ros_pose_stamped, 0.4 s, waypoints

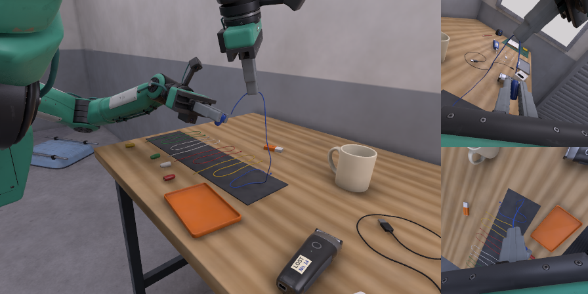R 492 -283 249, 30 -2 -95, -86 -44 -26, 0. L 471 -215 183, -8 -99 -13, -95 4 32, 13. Camera 57 -583 338, 70 61 -38, 66 -75 0
right_pose: {position: {x: 0.4921, y: -0.2827, z: 0.2495}, orientation: {x: -0.839, y: 0.523, z: -0.132, w: 0.073}}
right_gripper: {position: 0.0000}
left_pose: {position: {x: 0.4712, y: -0.2149, z: 0.1829}, orientation: {x: 0.594, y: -0.462, z: 0.359, w: 0.552}}
left_gripper: {position: 0.0128}

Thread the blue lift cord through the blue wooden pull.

right_pose: {position: {x: 0.4923, y: -0.2714, z: 0.2609}, orientation: {x: -0.839, y: 0.523, z: -0.132, w: 0.073}}
left_pose: {position: {x: 0.4707, y: -0.2151, z: 0.1923}, orientation: {x: 0.576, y: -0.434, z: 0.386, w: 0.575}}
left_gripper: {position: 0.0000}
